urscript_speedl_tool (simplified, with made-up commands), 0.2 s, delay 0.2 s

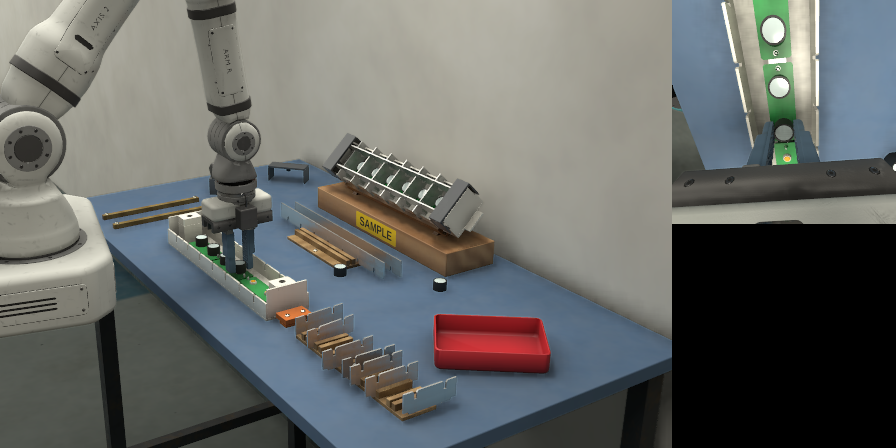R -164 640 1477, 0 100 1, 84 -1 54, 22. Base. Camera 670, 0 36 93, 100 0 0

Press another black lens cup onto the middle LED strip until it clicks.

speedl(in_tool([0.001, -0.001, 0.027, 0.00, 0.00, 0.00]), a=5)
rq_move(253)
set_base([0.000, 0.000, 0.00])
